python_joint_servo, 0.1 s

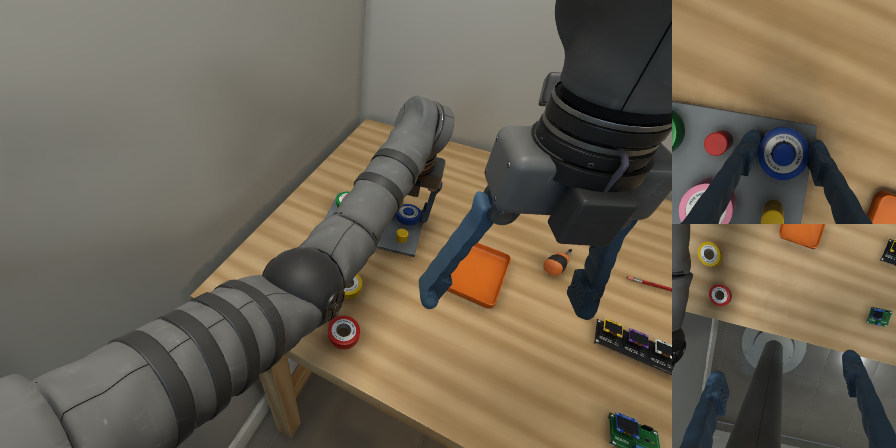R joints 108 34 -75 127 -106 124 -133, 327 -94 293, 0 0 -100, 13 -99 0, 124. L joints 58 -20 -9 45 138 111 158, 719 -12 31, 26 -2 -97, -10 -99 0, 53. Camera 100 17 580, 70 15 -70, 21 -98 0
right.servo_j([1.878, 0.592, -1.310, 2.222, -1.855, 2.167, -2.327])
right.gripper.move(0.124)
left.servo_j([1.018, -0.346, -0.158, 0.791, 2.400, 1.936, 2.764])
left.gripper.move(0.053)

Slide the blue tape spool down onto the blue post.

left.servo_j([1.016, -0.346, -0.158, 0.791, 2.400, 1.934, 2.765])
left.gripper.move(0.068)
